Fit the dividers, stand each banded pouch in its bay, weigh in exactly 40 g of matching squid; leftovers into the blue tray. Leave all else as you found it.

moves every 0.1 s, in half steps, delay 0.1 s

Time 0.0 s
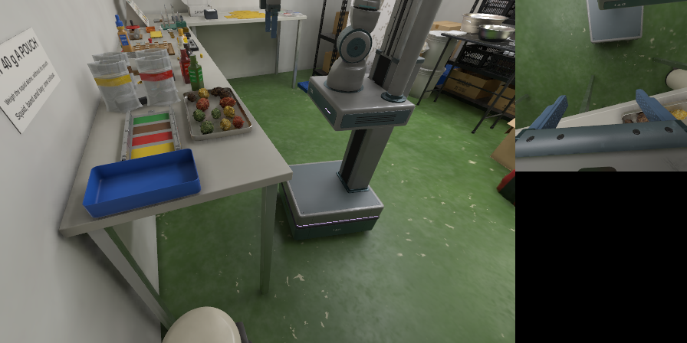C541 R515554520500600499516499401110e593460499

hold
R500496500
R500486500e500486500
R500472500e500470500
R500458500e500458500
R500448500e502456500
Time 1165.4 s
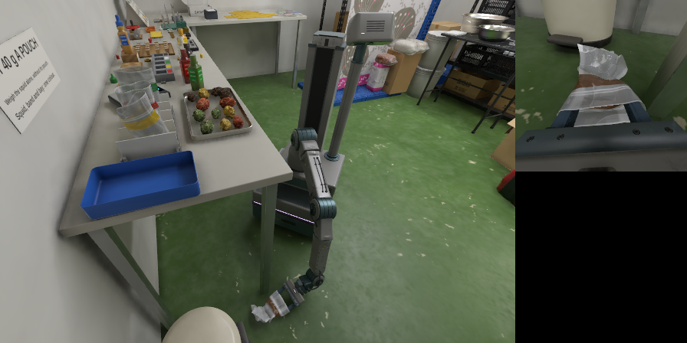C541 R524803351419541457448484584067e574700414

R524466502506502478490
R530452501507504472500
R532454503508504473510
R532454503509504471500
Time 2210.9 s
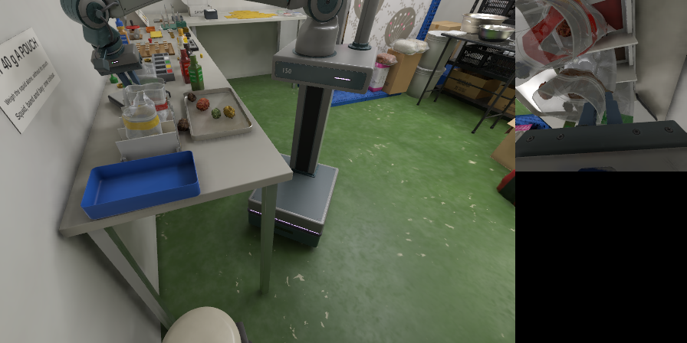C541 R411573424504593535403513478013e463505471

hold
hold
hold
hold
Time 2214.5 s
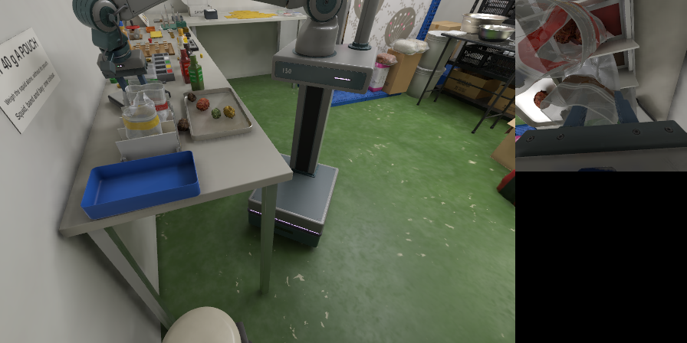C541 R412576423500596530403507478052e462504477

R491500495
R495500498496500502500
hold
hold
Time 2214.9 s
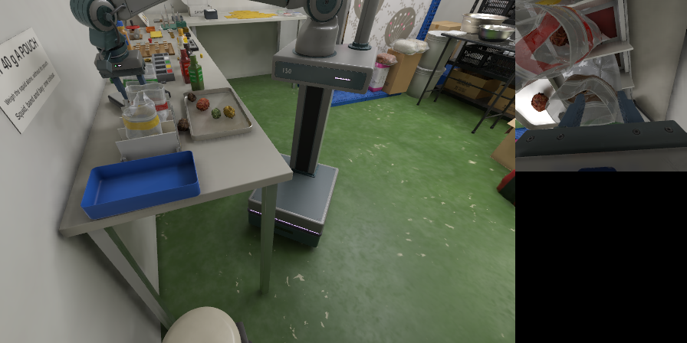C541 R410576422499596527403505478052e462505476

hold
hold
hold
hold
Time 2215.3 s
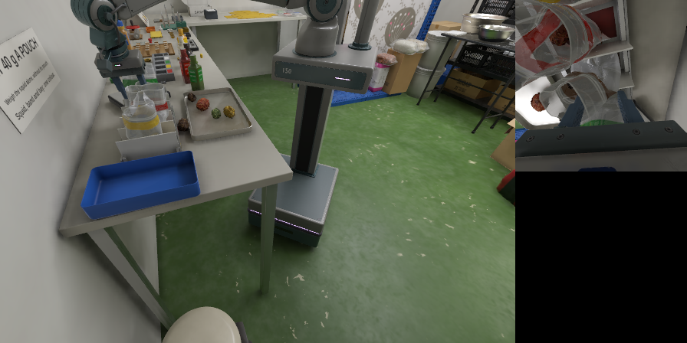C541 R410576423499596527403505478052e462505477

hold
hold
hold
hold
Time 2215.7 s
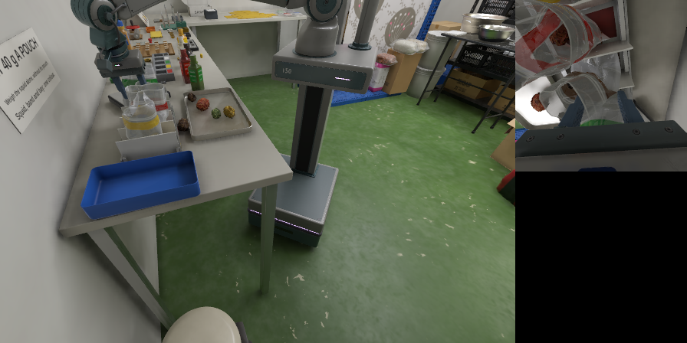C541 R410576423499596527403505478052e462505477

hold
hold
hold
hold
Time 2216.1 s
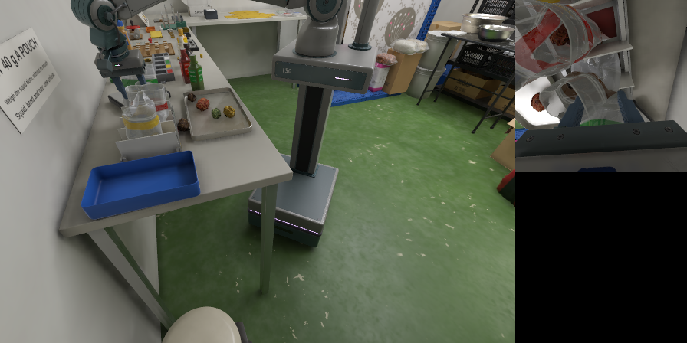C541 R410576423499596527403505478052e462505477

hold
hold
hold
hold
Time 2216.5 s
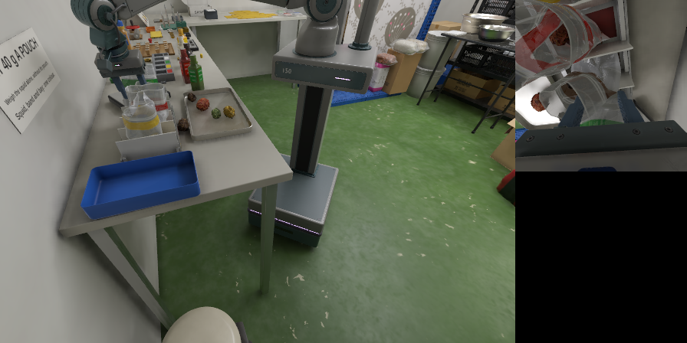C541 R410576423499596527403505478052e462505477

hold
hold
hold
hold
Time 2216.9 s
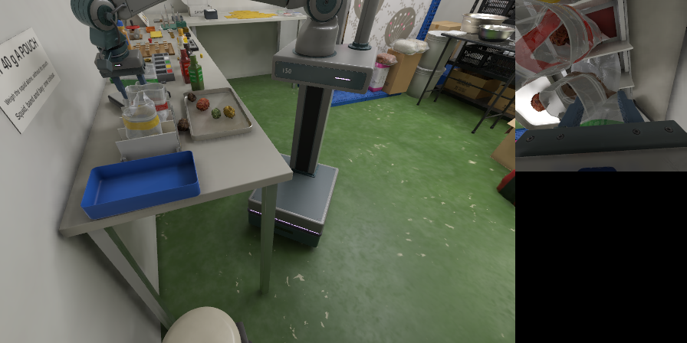C541 R410576423499596527403505478052e462505477

hold
hold
hold
hold
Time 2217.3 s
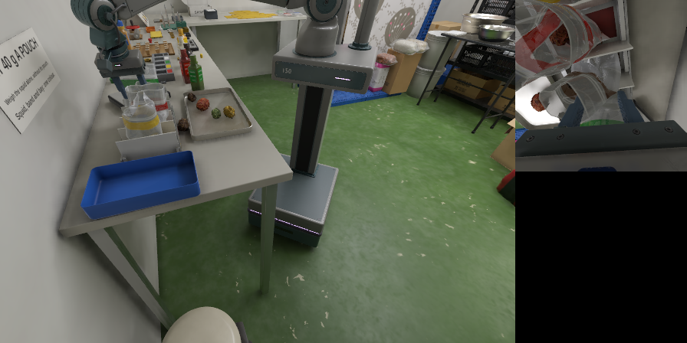C541 R410576423499596527403505478052e462505477

hold
hold
hold
hold
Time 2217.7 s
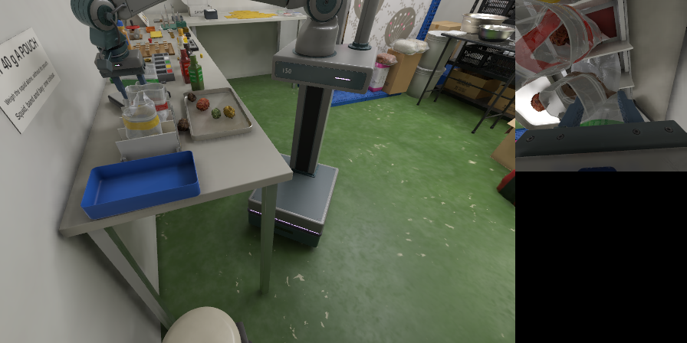C541 R410576423499596527403505478052e462505477

hold
hold
hold
hold
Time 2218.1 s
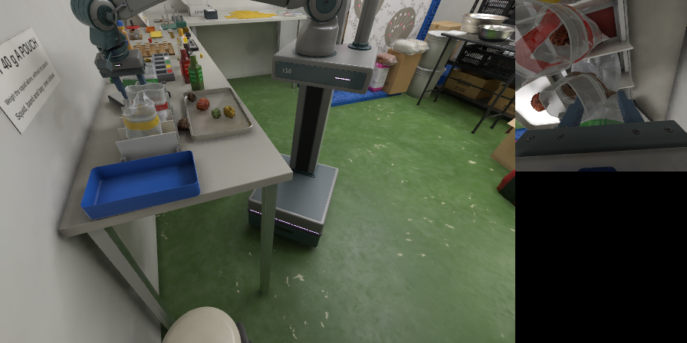C541 R410576423499596527403505478052e462505477

hold
hold
hold
hold
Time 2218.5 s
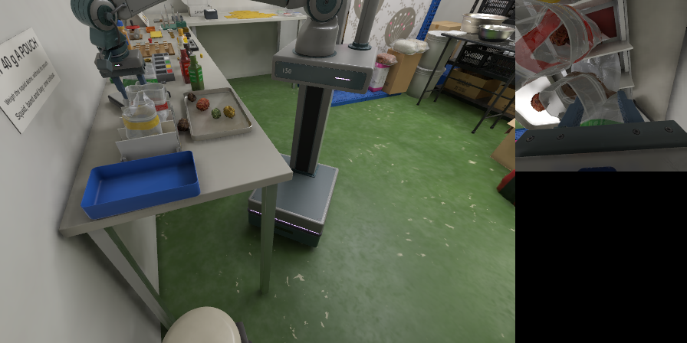C541 R410576423499596527403505478052e462505477

hold
hold
hold
hold
